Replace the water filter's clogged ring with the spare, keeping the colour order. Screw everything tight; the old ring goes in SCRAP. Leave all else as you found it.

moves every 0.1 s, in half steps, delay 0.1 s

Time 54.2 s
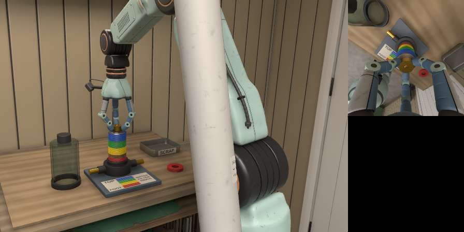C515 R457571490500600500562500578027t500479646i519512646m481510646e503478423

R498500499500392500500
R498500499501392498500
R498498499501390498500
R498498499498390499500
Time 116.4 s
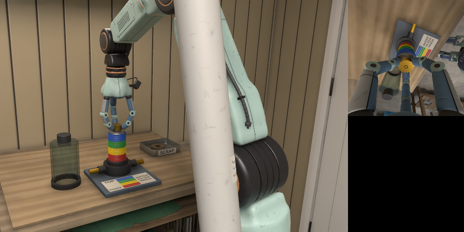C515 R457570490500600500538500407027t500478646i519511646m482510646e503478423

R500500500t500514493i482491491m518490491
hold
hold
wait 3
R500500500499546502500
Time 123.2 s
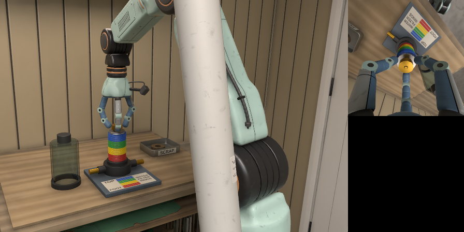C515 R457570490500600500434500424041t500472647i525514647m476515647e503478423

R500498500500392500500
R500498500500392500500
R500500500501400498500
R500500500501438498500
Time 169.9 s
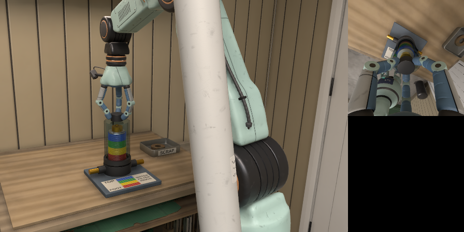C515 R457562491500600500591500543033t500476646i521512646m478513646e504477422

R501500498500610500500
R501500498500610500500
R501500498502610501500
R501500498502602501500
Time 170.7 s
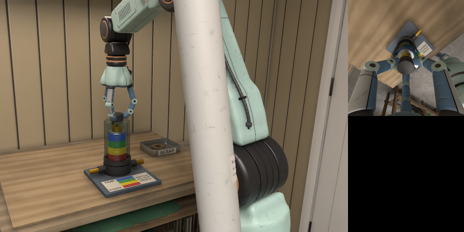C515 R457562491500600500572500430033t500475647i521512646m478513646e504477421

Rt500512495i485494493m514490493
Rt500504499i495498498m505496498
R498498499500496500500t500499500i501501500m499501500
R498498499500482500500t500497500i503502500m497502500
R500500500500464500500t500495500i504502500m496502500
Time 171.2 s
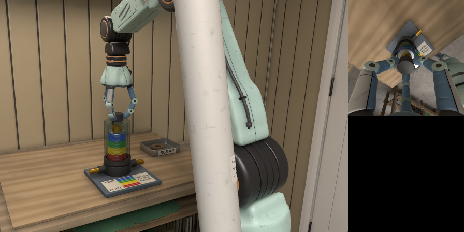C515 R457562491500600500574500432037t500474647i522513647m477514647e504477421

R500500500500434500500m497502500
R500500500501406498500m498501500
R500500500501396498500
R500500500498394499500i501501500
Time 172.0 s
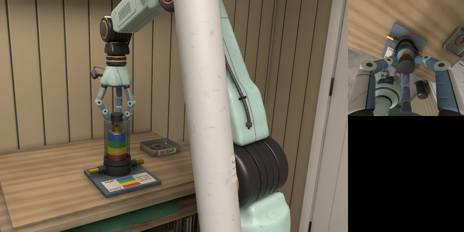C515 R457562491500600500581500559045t500469647i526516647m474515646e504477421

R500500500501392498500
R500500500501390498500
R500500500498394499500
R500500500498392499500
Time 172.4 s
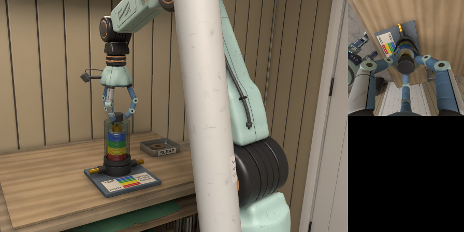C515 R457562491500600500512500599045t500469647i527516647m474515646e504477421

R500500500500392500500
R500500500500390500500
R500500500501392498500
R500500500501394498500
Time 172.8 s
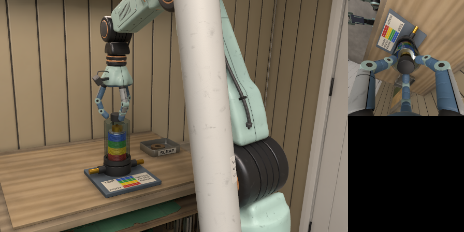C515 R457562491500600500436500577045t500469647i527516647m474515646e504477421

R500500500500392500500
R500500500498390499500
R500500500499392497500
R500500500501392498500
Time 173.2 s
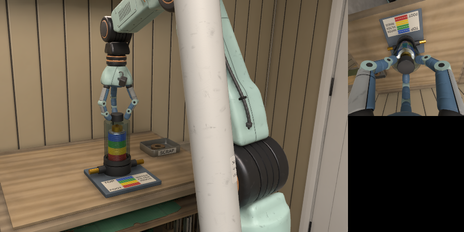C515 R457562491500600500400500506045t500469647i527516647m474515646e504477421

R500500500500392500500
R500500500500394500500
R500500500500392500500
R500500500500392500500
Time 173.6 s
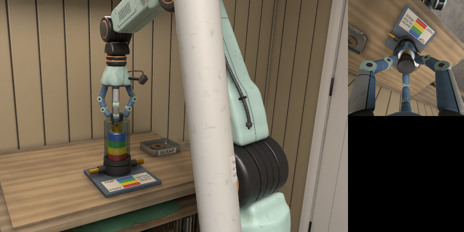C515 R457562491500600500427500432045t500469647i527516647m474515646e504477421

R500500500501390498500
R500500500501392498500
R500500500500392500500
R500500500500400500500
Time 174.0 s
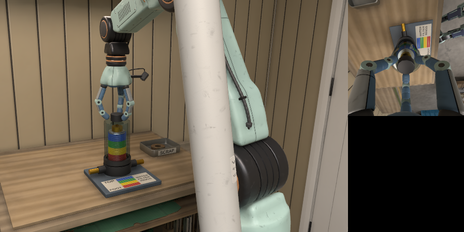C515 R457562491500600500500500400045t500469647i527516647m474515646e504477421

R500500500500436500500
R500500500500478500500
hold
hold
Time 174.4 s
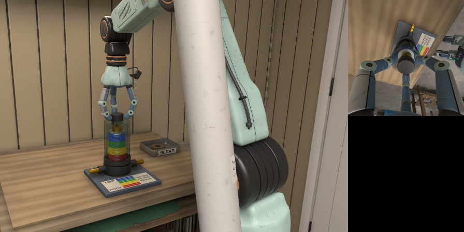C515 R457562491500600500537500407045t500469647i527516647m474515646e504477421

Rt500506500i496497500m504498500
hold
R500500500500502500500t500506500i496497500m504498500
R500500500500504500500t500501499i496497500m504498500
R500500500500512500500i499500500m501499500
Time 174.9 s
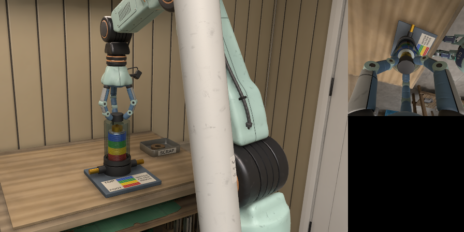C515 R457562491500600500536500407037t500474647i523513647m477514647e504477421

R500500500500526500500t500508497i493496497m507496497
R500500500500558500500t500514495i485492493m513492493
R500500500500592500500t500518493i480489490m518488490
R500500500500606500500t500512496i486493494m512491494
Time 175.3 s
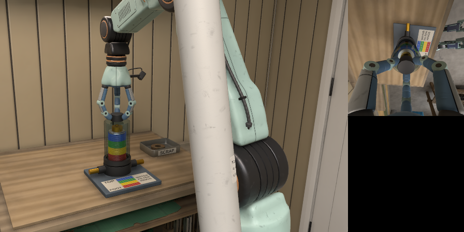C515 R457562491500600500504500400034t500475646i522512646m479514646e504477421

R501500498500608500500i485493493m512490494
R501498498500608500500t500514495i484492492m514489493
R500500500499608502500t500516494i482491492m516488492
R500500500501610503500t500516493i482490491m517488491
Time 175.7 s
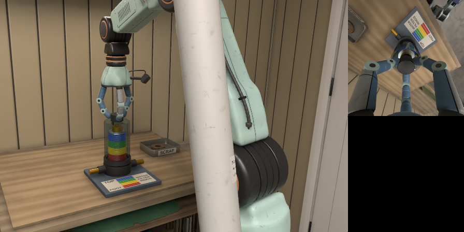C515 R457563491501600500430500428034t500476647i522512646m478513646e504477421

R500498500500610500500
R498500499500608500500
R500500500499610502500
R500498500501608503500
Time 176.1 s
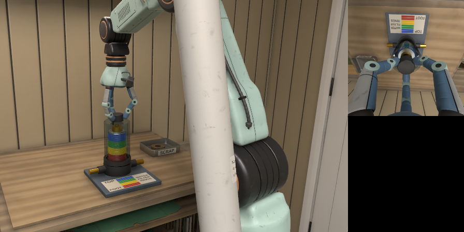C515 R457563491501600500400501503034t500476646i522512646m479513646e504477422

R500500500502608501500
R500500500500610500500
R500498500499610502500
R500500500501610503500
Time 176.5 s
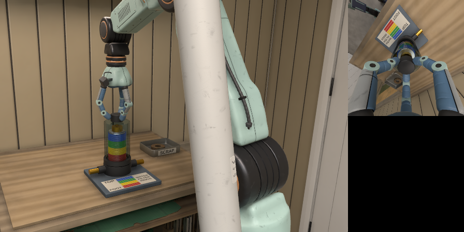C515 R457563490501600500433501575034t500476646i522513646m479513646e504477422

R500500500502610501500
R499498502500610500500
R499500502500610500500
R500500500502610501500
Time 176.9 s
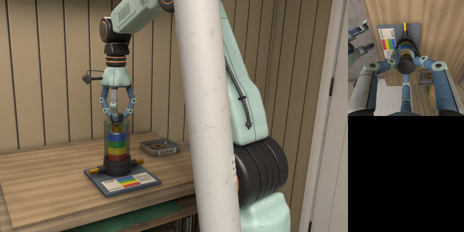C515 R457563491501600499510501600034t500476646i522513646m479513646e504477422

R500498500502610501500
R500500500502608501500
R502500501502610501500
R502498501502608501500
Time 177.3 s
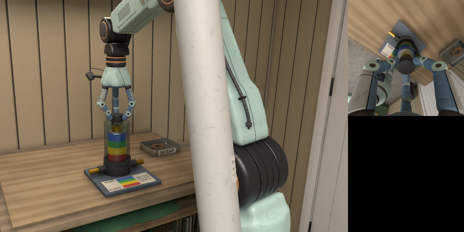C515 R457563491500600500580500561034t500476646i522513646m479513646e504477422

R500500500500610500500
R500500500500608500500m517487491
R502498501502608501500
R500500500502610501500
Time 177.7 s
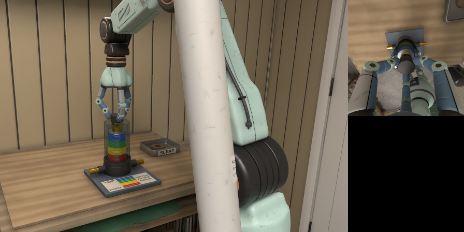C515 R457563491500600500598500483034t500476646i522513646m478513646e504477422

R500500500500602500500
R500498500500564500500
Rt500513495i484491492m514488492
Rt500511496i486492494m512489494
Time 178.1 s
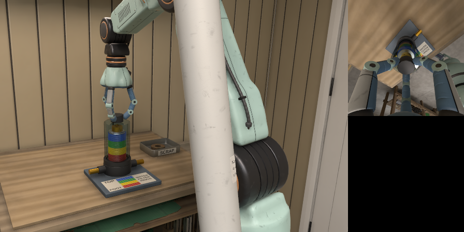C515 R457563491500600500572500431034t500476646i521513646m478513646e504477422

R501498498500500500500
Rt500509497i489493495m510491495
Rt500503499i496498499m504497499
R500500500500496500500t500499500i501501500m499501500
R500500500500482500500t500497500i502502500m497502500
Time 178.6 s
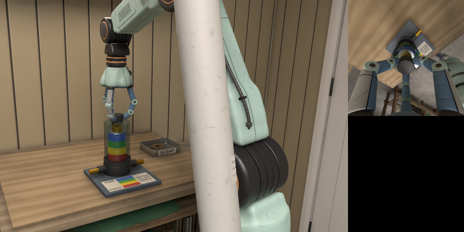C515 R457563491500600500572500431035t500475647i522513647m478513646e504477421

R501500498500464500500t500496500i504502500m496502500
R501500498498434499500
R500500500499406497500t500498500i502501500m499501500
R499500502501392498500t500498500m499500500
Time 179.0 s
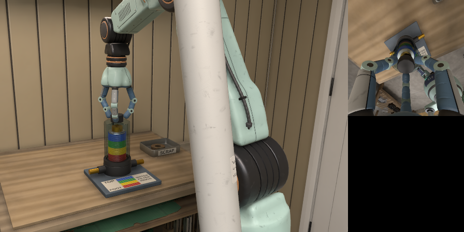C515 R457563490500600500593500463044t500471647i526515647m474515646e504477421

R500500500500390500500
R502500501500390500500i501500500m499500500
R502500501500386500500
R500500500498388499500
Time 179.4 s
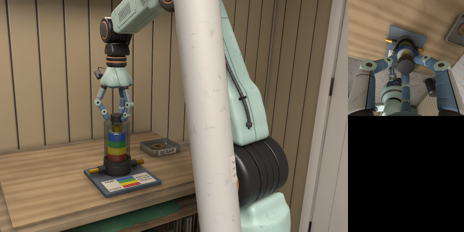C515 R457563491500600500590500543045t500469647i526515647m473515646e504477421

R500500500498388499500
R500500500500388500500
R500500500500392500500
R500500500501388498500
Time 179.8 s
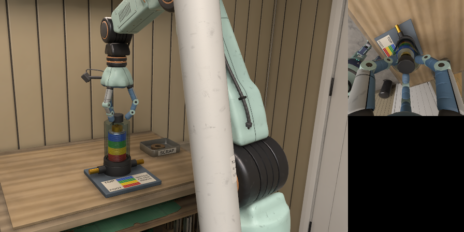C515 R457563491500600500528500596046t500469647i527515647m473515646e504477421

R500500500501388498500
R500500500500388500500
R500500500498396499500
R500500500498436499500
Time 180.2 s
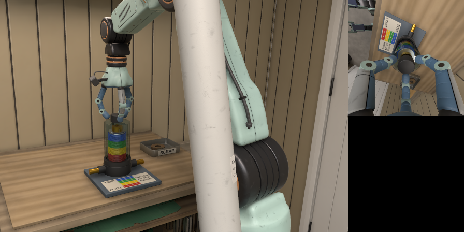C515 R457563491500600500448500585046t500469647i527515647m473515646e504477421

R498500499500478500500
hold
R500500500
Rt500506500i495498500m504498500
hold
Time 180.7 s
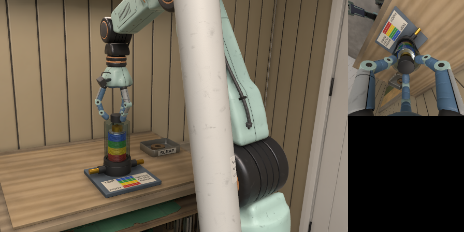C515 R457563490500600500432500574046t500469647i527515647m473515646e504477421

Rt500506500i495498500m504498500
Rt500506500i496497500m504498500
Rt500502500i499499500m501500500
Rt500514494i484490492m516491493
Rt500525486i470482480m530483481
